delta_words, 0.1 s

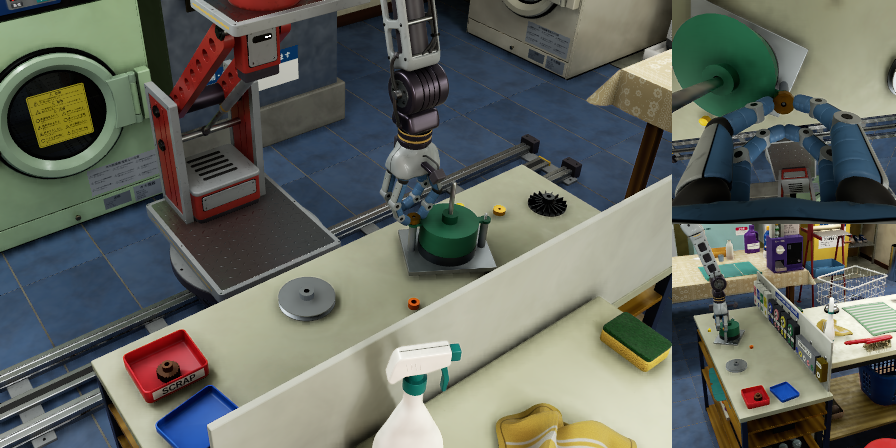R 138 816 1095, 0 100 0, -88 0 -48, 18, tips 17 -17 146, 18 17 146, -18 5 142, -18 -5 142. Base. Camera 911, 0 61 79, 100 0 0

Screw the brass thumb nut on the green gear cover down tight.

R right 2 away 1 cw 9 close 15t501527486i500462478m500476485r500523485
